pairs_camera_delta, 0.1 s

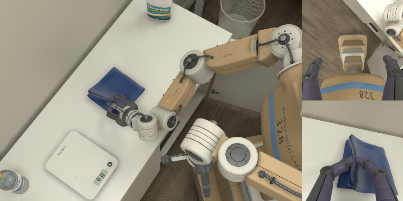R -149 10 1292, -59 -33 74, 57 -82 9, 0, tips 0 -4 146, 0 12 148. L 121 160 885, 10 35 93, -20 -91 37, 126, tips 0 75 146, 0 -74 147. Camera 1996, -3 -37 -93

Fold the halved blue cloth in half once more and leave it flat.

R: position x=-1 y=-2 z=-4 thumb thumb_x=+0 thumb_y=+34 thumb_z=-25 index index_x=+0 index_y=-49 index_z=-39 | L: position x=+0 y=+0 z=+0
